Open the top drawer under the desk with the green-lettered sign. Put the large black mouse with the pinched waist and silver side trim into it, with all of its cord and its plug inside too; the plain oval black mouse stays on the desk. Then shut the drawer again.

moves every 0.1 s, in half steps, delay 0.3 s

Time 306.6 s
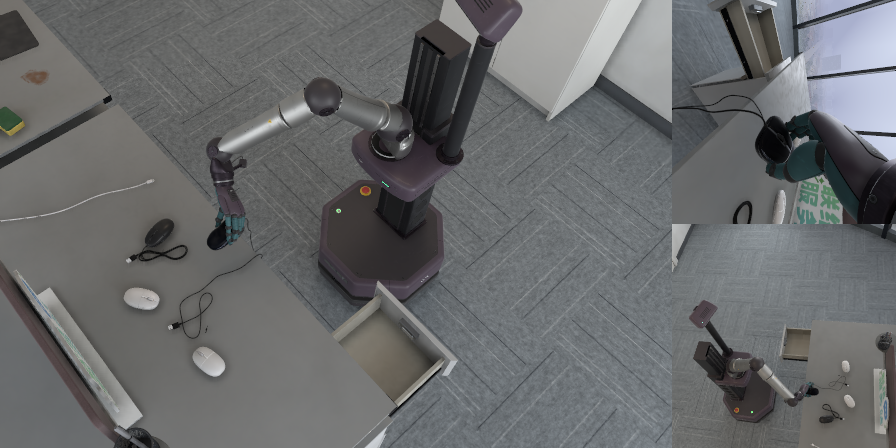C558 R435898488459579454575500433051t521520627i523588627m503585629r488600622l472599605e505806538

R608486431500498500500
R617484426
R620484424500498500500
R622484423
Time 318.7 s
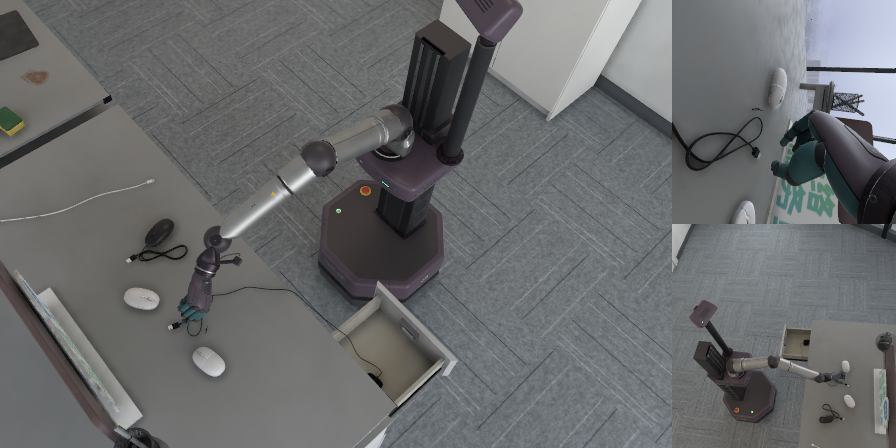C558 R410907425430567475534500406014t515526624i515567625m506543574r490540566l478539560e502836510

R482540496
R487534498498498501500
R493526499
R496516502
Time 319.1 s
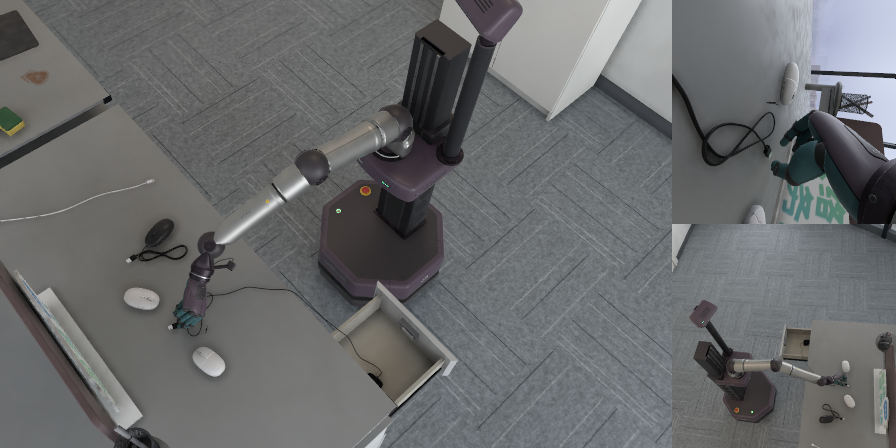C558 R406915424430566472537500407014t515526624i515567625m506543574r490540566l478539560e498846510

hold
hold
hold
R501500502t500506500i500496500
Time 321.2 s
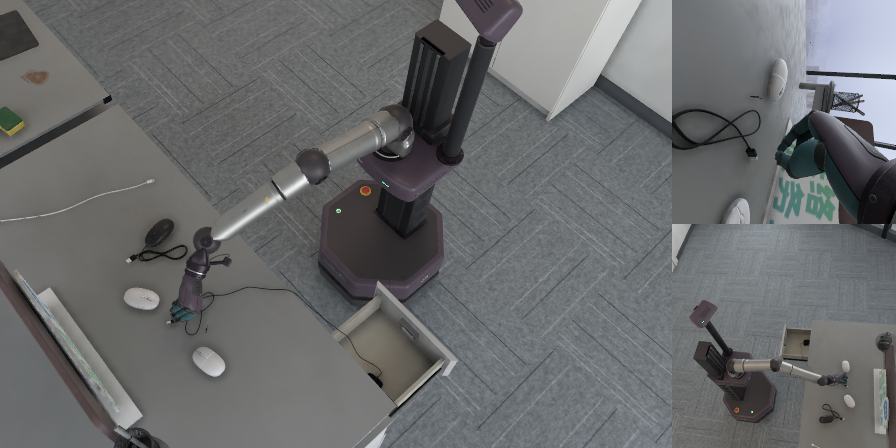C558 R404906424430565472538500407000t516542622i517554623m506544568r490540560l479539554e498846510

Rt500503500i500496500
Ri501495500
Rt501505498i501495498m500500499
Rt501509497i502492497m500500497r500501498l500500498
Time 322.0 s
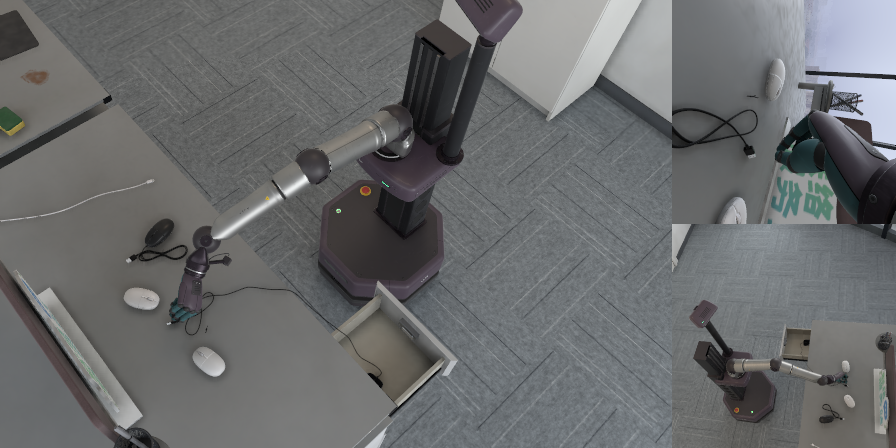C558 R404905423430565472538500407000t515543624i517553626m506544573r490540565l479539558e499845510

Rt500504498r500501498
Ri500496499l500501499
Ri501496499
hold
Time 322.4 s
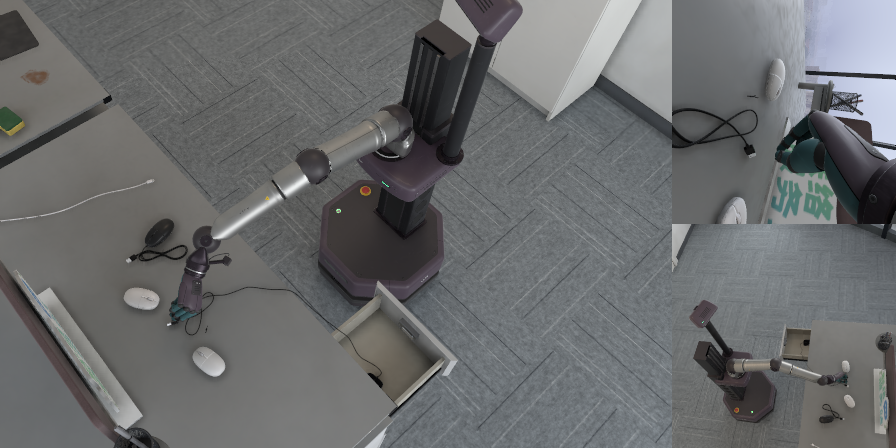C558 R404906423430565472538500407000t515543624i516554626m506544569r490540561l479540556e499845510

hold
hold
hold
hold
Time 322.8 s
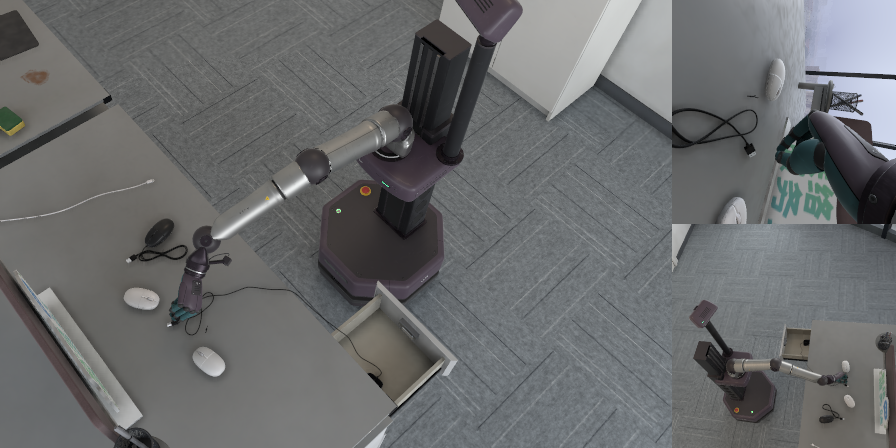C558 R404906423430565472538500407000t515542624i517554626m506544568r490541561l479540555e499845510

hold
Ri501497499
hold
Rt500504499
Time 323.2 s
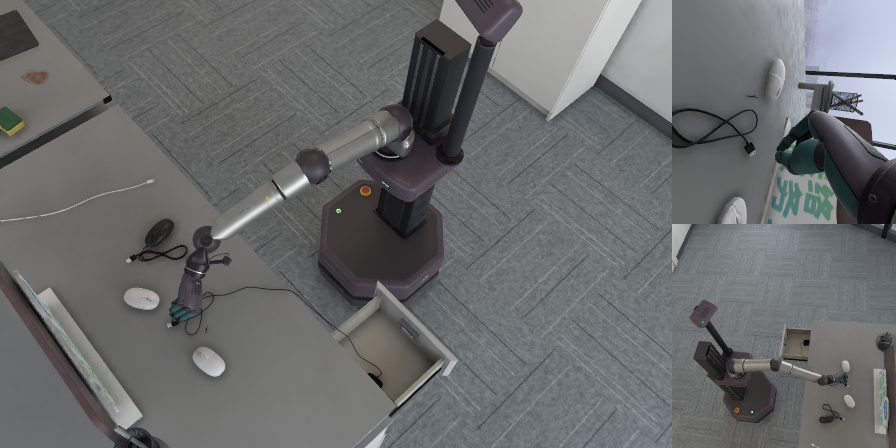C558 R404906423430565472538500407000t515542624i517554626m506544568r490541561l479540555e499845510

hold
hold
hold
hold
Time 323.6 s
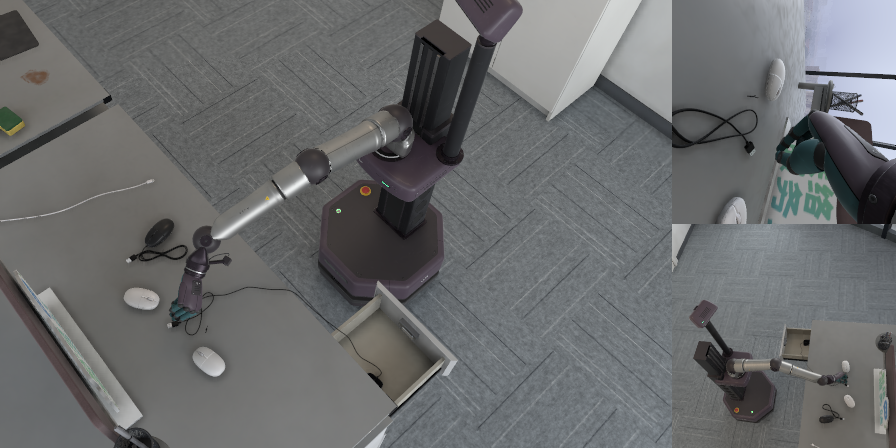C558 R404906423430565472538500407000t515542624i517554626m506544568r490541561l479540555e499845510

hold
Ri500497499
hold
hold
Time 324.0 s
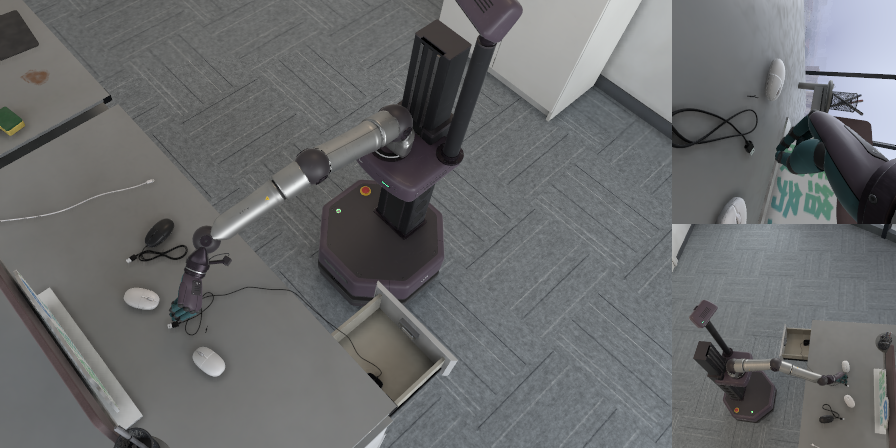C558 R404906423430565472538500407000t515542624i517554626m506544568r490541561l479540555e499845510

R502502504t501500499i500499499r499500501
R500510504500502500500t500492500i499507500m500500503r500500502l500500502
R500520504497504499500t500484500i498513500m500500505r500499505l500498503
R498528505497506499500t500484500i498514500m500500505
R499534507497506499500i499509500m500500502r500500502l500499502
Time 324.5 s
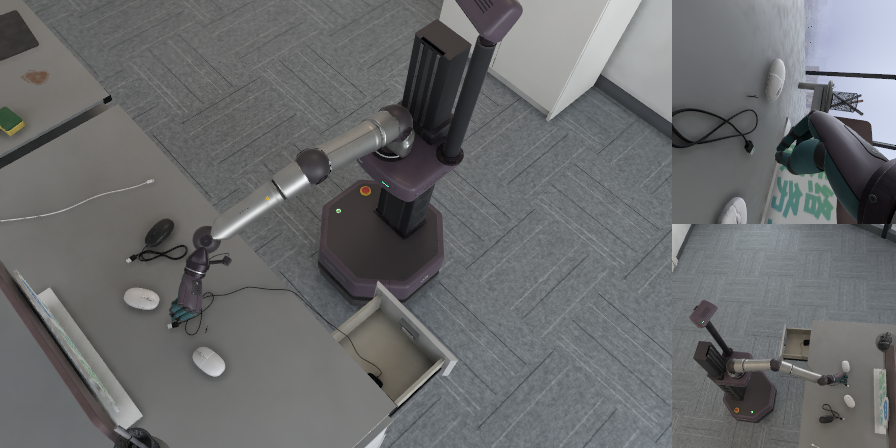C558 R404906423430565472538500407000t515542624i517554625m506544569r490541561l479540555e499845510

R499536507497506499500t500496500m500500501r500500501
R501534506l500501501
R502534504
R500530504
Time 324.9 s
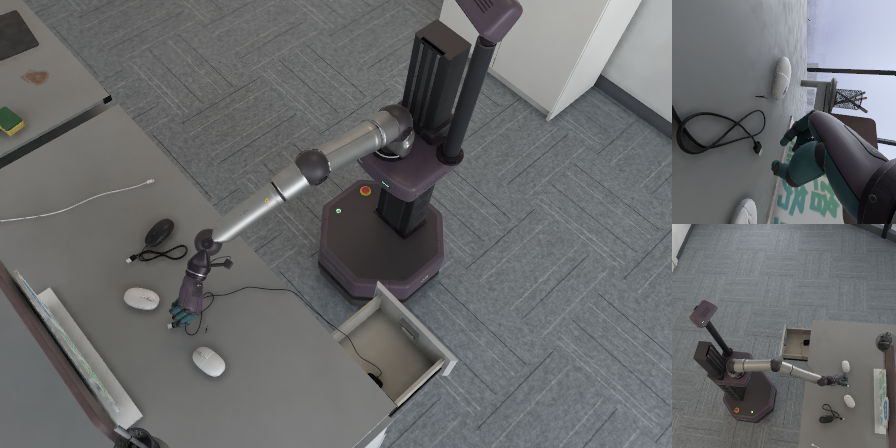C558 R404910424429565473535499406015t515526624i515568625m506544574r490540565l478538558e498846510

R502528504
R502524504t500501500
R501520502
R501514502
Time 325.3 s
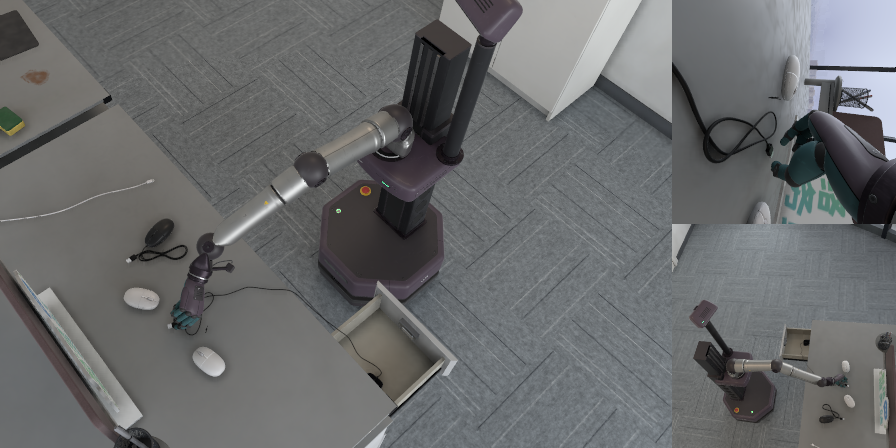C558 R404916424429565473534498406016t515525624i515569626m506544574r490540566l478539559e498849510

R501508502
hold
hold
hold
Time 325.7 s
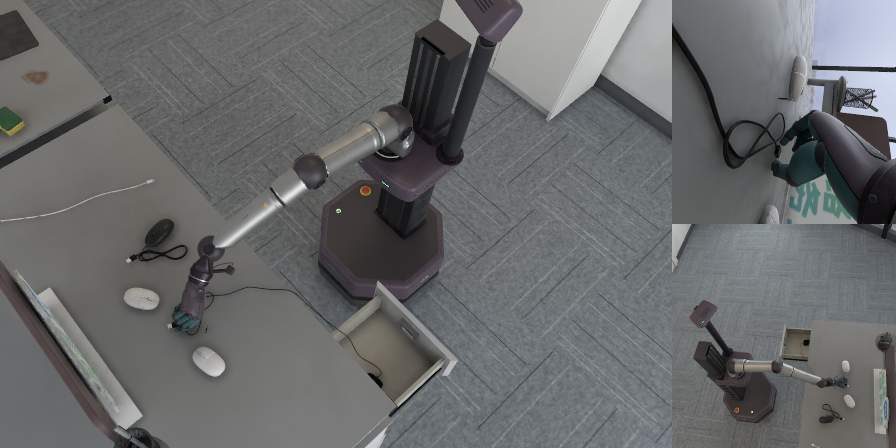C558 R404919424429566473534498406015t515526624i515569626m506544574r490540566l478539559e497851510

Rt501501500i500499500
Rt501504500i500496500
hold
Ri500495500
Rt501504500i500495500
Ri500495500
Rt501503500i501494500
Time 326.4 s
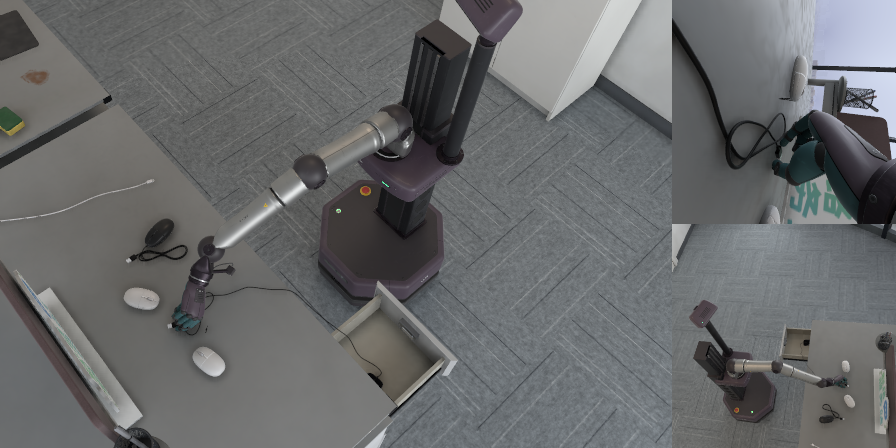C558 R404920424429565473534498406012t514528624i515566626m506544574r490540566l478539559e497851510

Rt501504500i501493499
Ri501493499
Rt501502500i501496499
Rt501506498i501492497m500500498r500501499l501500499
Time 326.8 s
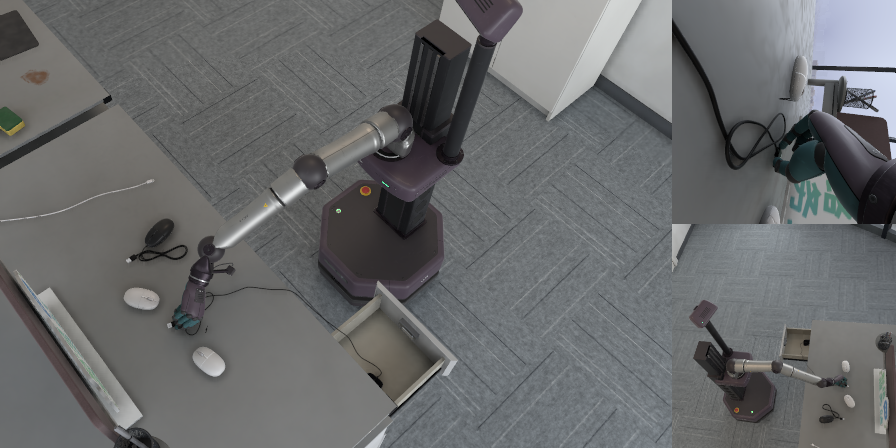C558 R404920424429565473534498406006t514532624i515561626m506544574r490540566l478539559e497851510

Rt502510497i502489496m500500497r500500497l501500497
Rm500500497
Rt502510497i502489497m500500497r500500497l501500497
Rm500500497r500500497
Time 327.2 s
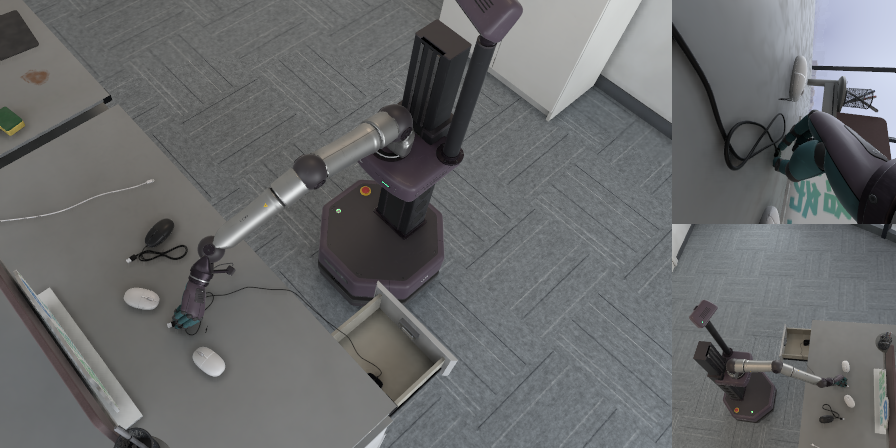C558 R404919424429565473534498406004t515532625i516559626m506544574r490540565l479539559e497851510

Rt501510497m500500497l500500498
Rm500500497r500500497l500500498
hold
Rm500500497r499501497l500501498
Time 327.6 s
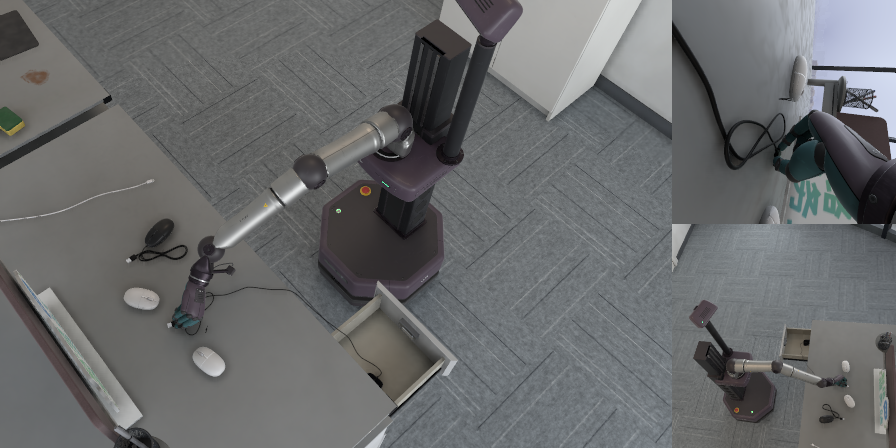C558 R404919424429565473534498406004t515533624i516558626m506544570r491540562l479539555e497851510

hold
Rt502510497m500500497l500501498
hold
R499494503m500501498r500501499l500501499
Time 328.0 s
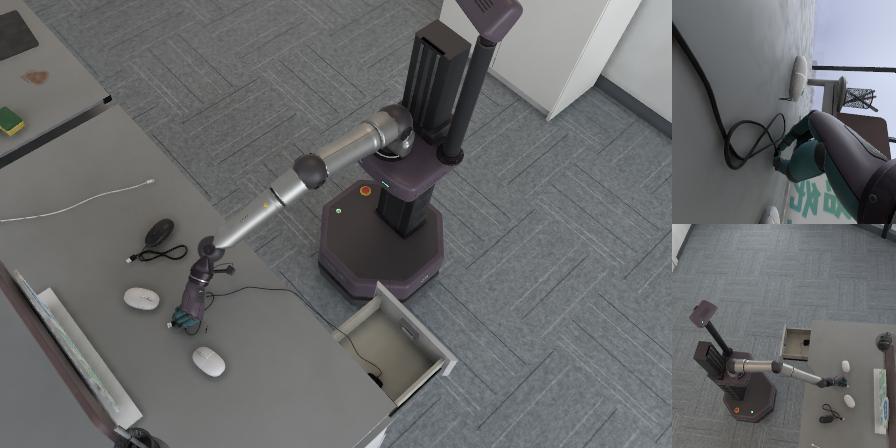C558 R404919424429565473534498406004t515533624i516558626m507544566r490540558l479540553e497851510

R499488503
R499482503
R501474502t501508498i501492497r500502499
R504472503t500504499i500495498m500500501r500501500l500500501
R504470503m500499502r500500502l500499502
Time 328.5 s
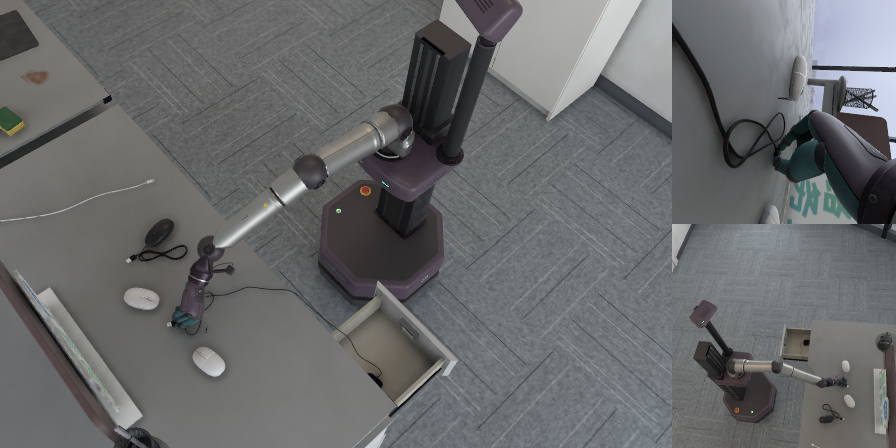C558 R404919424429566473533498406004t515533624i516558626m507545563r490541557l478541551e497851510

R502466504m500499503l501499502
R501462502t500505499i501495499m500499503r500499502l501499502
R501458502r500500502
R501456502
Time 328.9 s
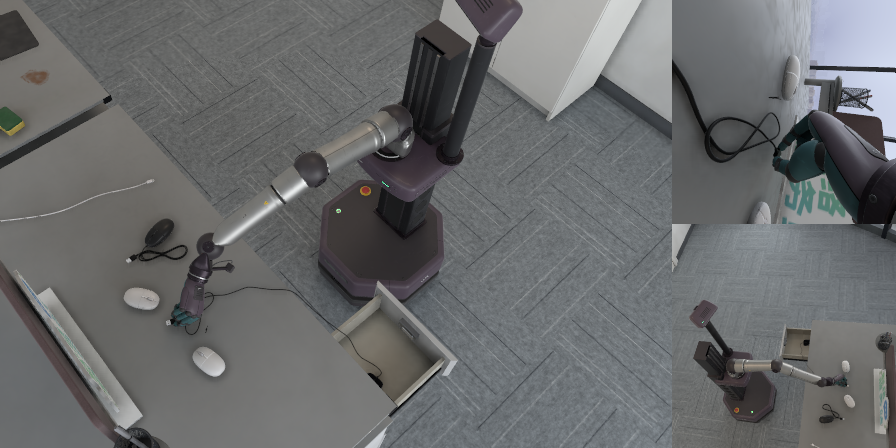C558 R404915424429565473534498406005t515532624i516558626m507545564r490542558l478541552e498849510

R501456502
R502462504
R501474502
hold
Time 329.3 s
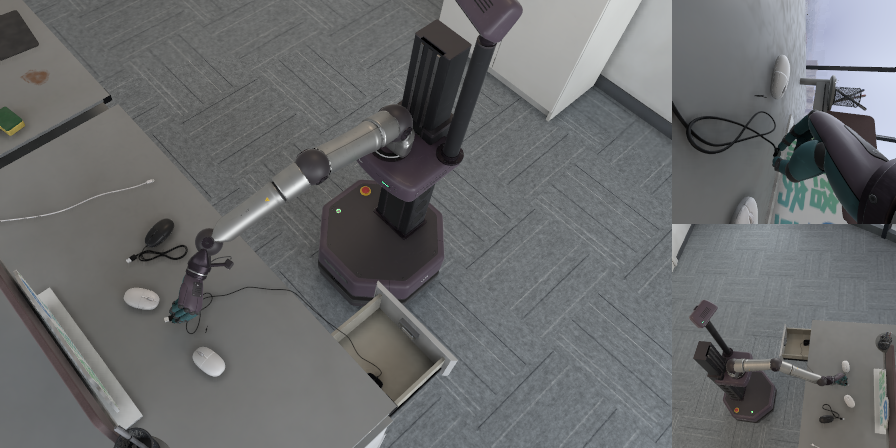C558 R404909424429565473534498406004t515532624i516558626m507544567r490542560l479540554e499845510

R501494502
hold
hold
R502498504
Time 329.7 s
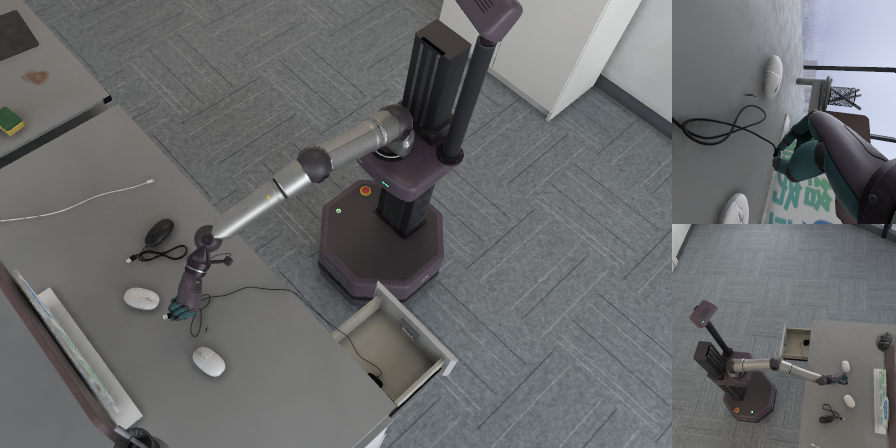C558 R404905424429565473534498406004t515532624i516558626m507544567r490542560l479540554e500843510

hold
R503486505500502500500
R506468506
R508444507499504503500
R512426509499506503500
R513408511500508504500
R517394514500508504500e537430505
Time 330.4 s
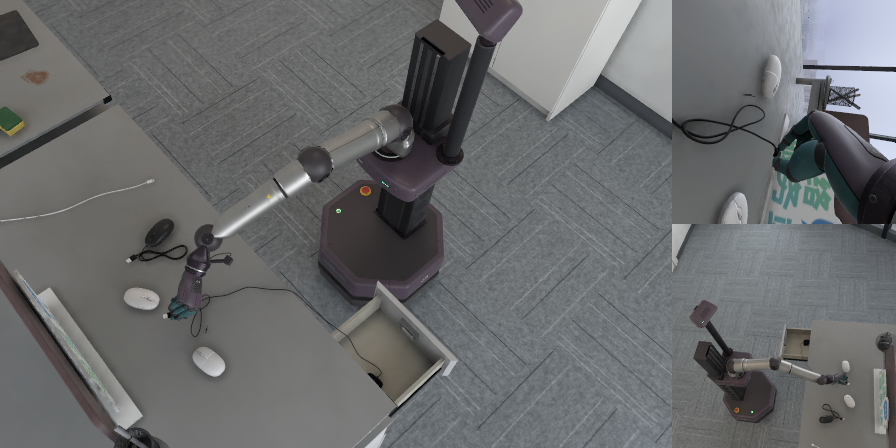C558 R404903425429565474533498406004t515532624i516558626m507544567r490542560l479540554e500842510

R517380516500510504500e542426507
R519368519501510506500
R523358517499510507500
R529354516499510507500
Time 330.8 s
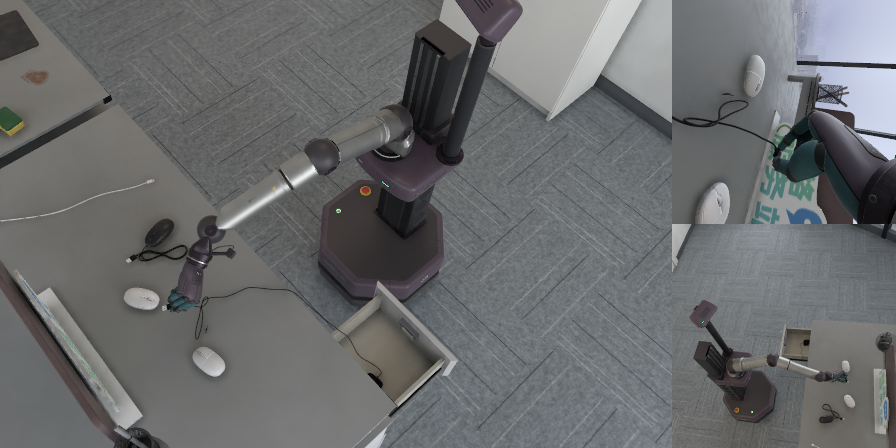C558 R406890426427564476530499405004t515532624i516558626m507544567r490542560l479540554e505832510

R536354517499508507500
R543356517499504507500
R551360515498500508500
R560362515498496508500
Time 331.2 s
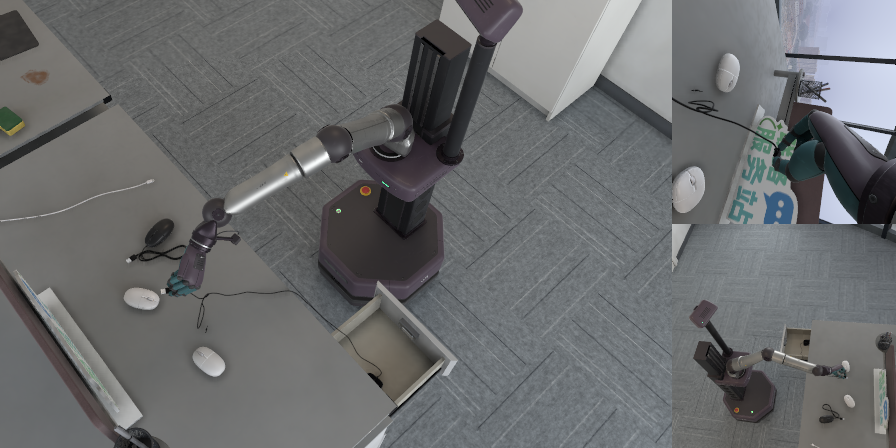C558 R409869428423561480525499403004t515532624i516558626m507544567r490542560l479540554e513819511

R570368512498494508500
R577372513498490508500e561436538
R584376512496488509500e560436545
R590380511496484509500
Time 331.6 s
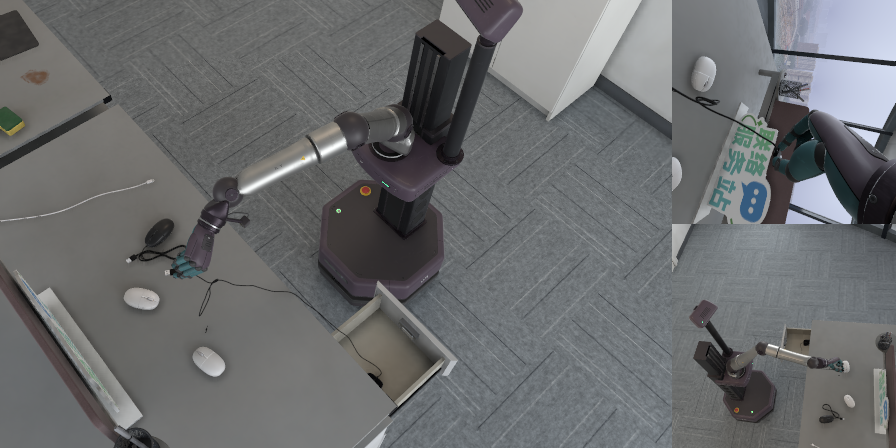C558 R417846430421558480524500403004t515532624i516558626m507544567r490542560l479540554e524808513

R593382509496484509500
R596384510496482509500
R596384510496482509500
R594386511496482509500
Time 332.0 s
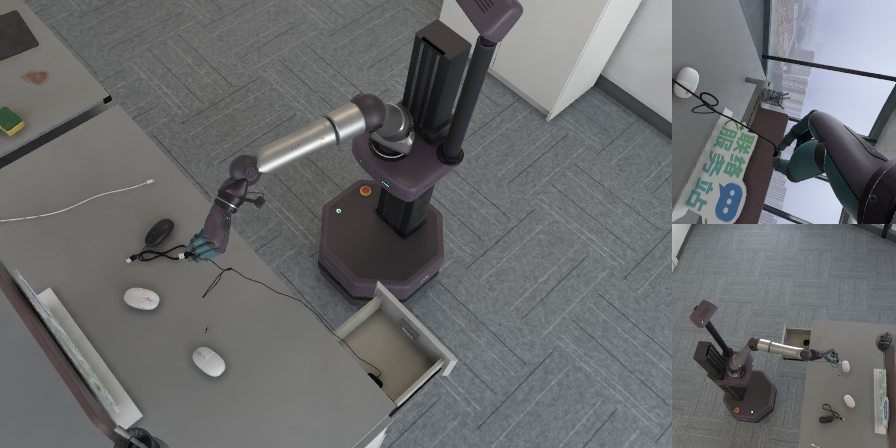C558 R429826431419553474530499405004t515532624i516558626m507544567r490542560l479540554e534798520

R594384511496482509500
R596386510498482508500
R596386510496482509500
R598386509496482509500
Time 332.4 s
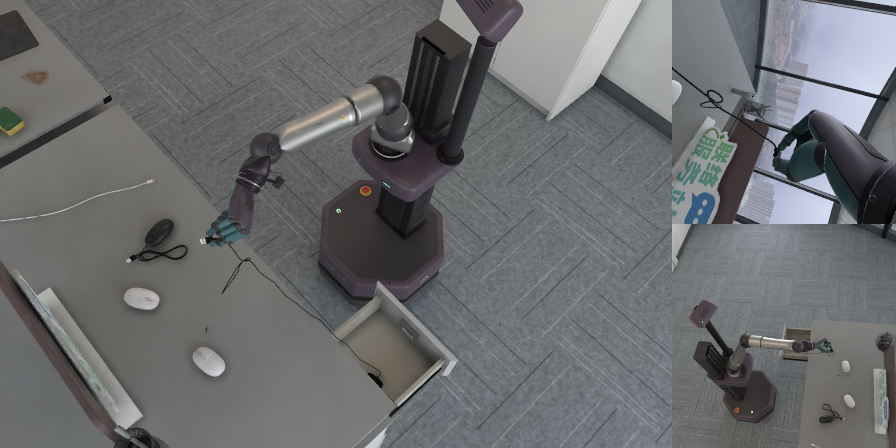C558 R444808432420548465539499408004t515532624i516558626m507544567r490542560l479540554e543790528

R599388506492482511500
R602390504491482512500
R604394503490484515500
R606396502488484516500
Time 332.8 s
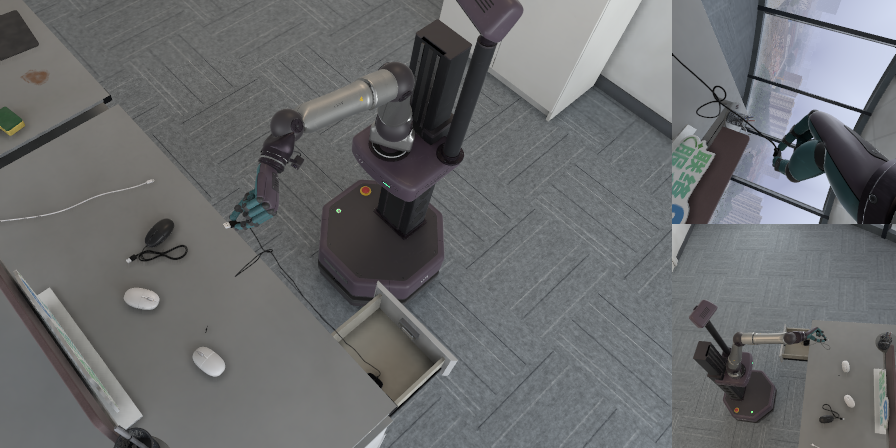C558 R460790432421543457548499412004t515532624i516558626m507544567r490542560l479540554e550786535

R607400501486484517500
R611402499484484517500
R614404496481486519500
R615408495480486522500
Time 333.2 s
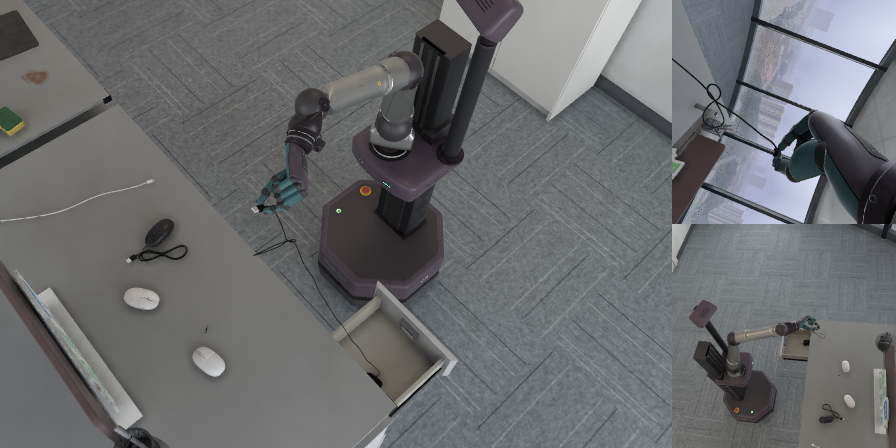C558 R476773432423535447556499417004t515532624i516558626m507544567r490542560l479540554e556783541

R617410494478488523500
R617410494478486523500
R617410494477486521500
R617410494477486521500
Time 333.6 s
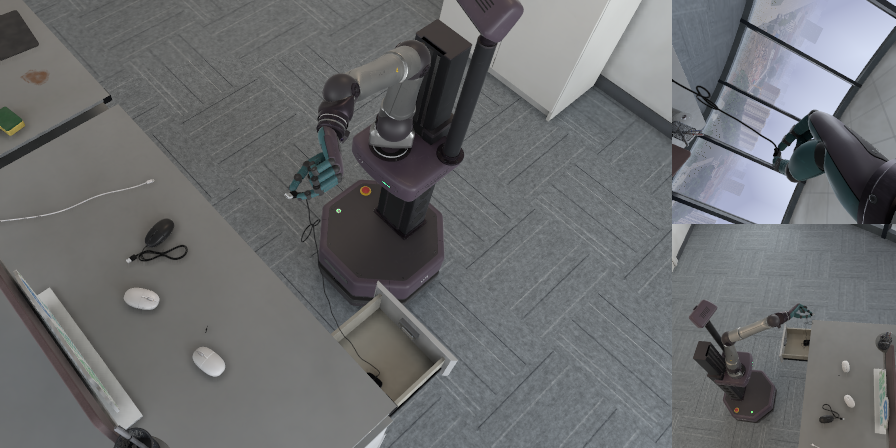C558 R494757430424522438563498422004t515532624i516558626m507544567r490542560l479540554e560781549

R616412492477488521500
R616412492478488523500
R614412493478488523500
R613412494478486523500
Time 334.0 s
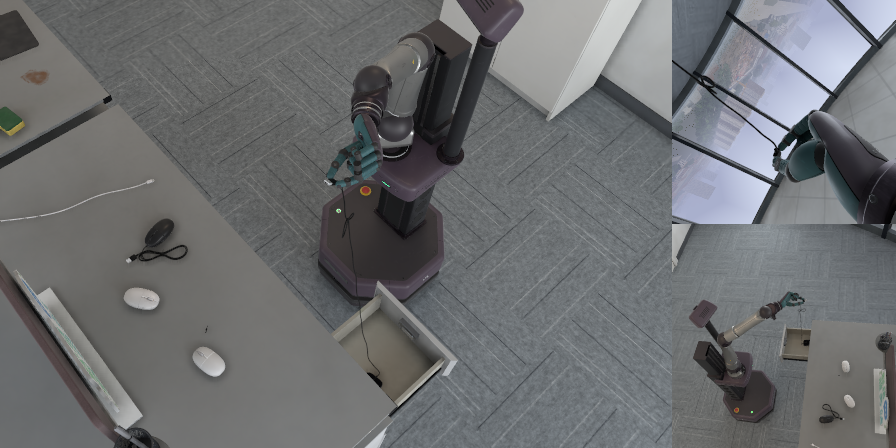C558 R513742428427505431569497427004t515532624i516558626m507544567r490542560l479540554e563780554

R607418492479488520500t499505498m500500501e526506477
R598424493481488519500t499506498e534508470
R589434493483490518500e538510466
R580440496483490516500t500505499
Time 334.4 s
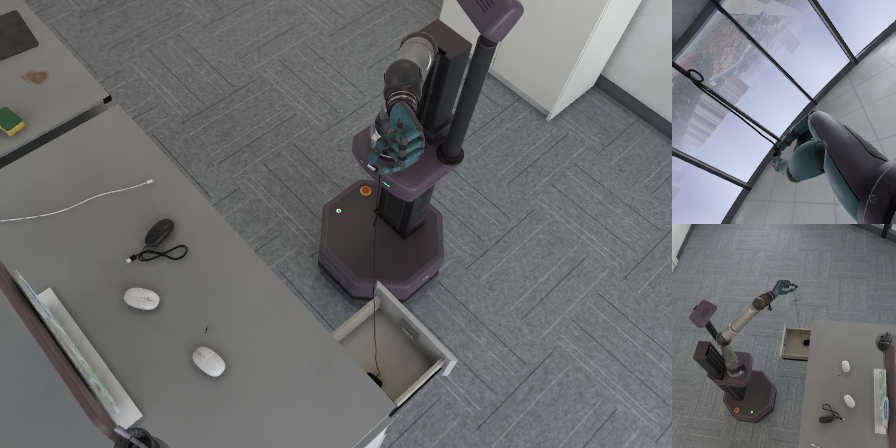C558 R531728426433488427573498432004t515532624i516558626m507544567r490542560l479540554e565780554

R565450499487492514500l500500501
R554458498490494510500
R536470499492496506500
hold
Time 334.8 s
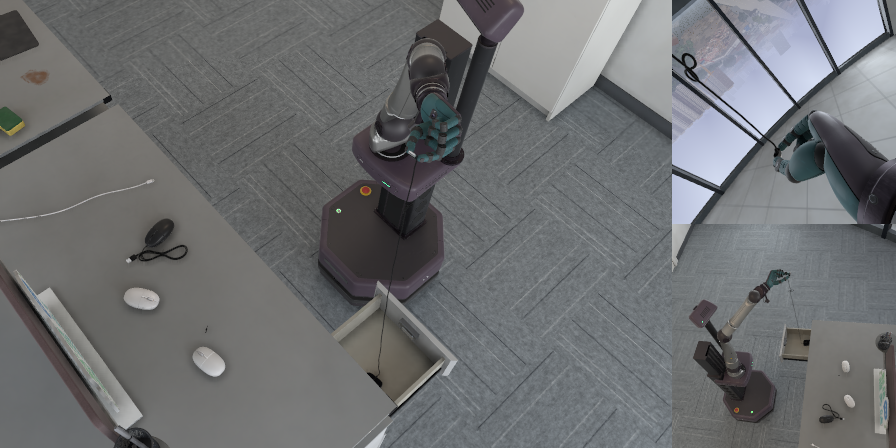C558 R547716424439474425578499437004t514532624i516559626m507544568r490542560l479540554e570781549

hold
R500496504498500501500
hold
R500498504
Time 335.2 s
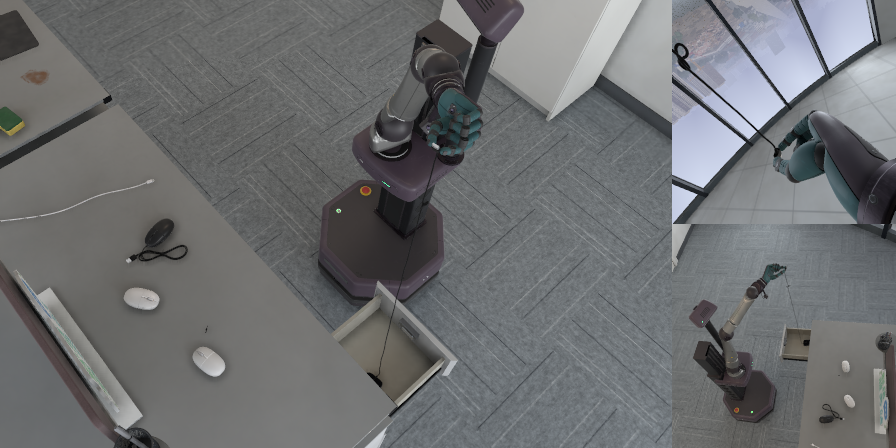C558 R554711423442468425579500439004t514532624i516559626m507544568r490542560l478540555e572782545

hold
hold
hold
hold
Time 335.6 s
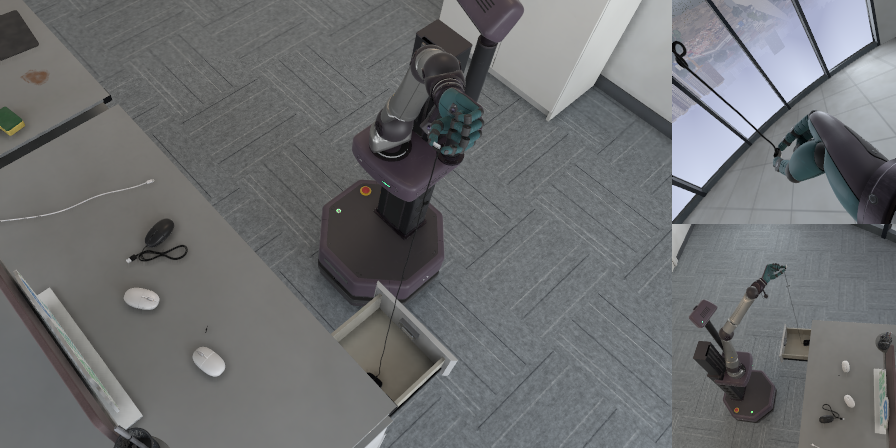C558 R554710423442467425579500439004t514532624i516559626m507544568r490542560l478540555e572782545

hold
hold
hold
hold
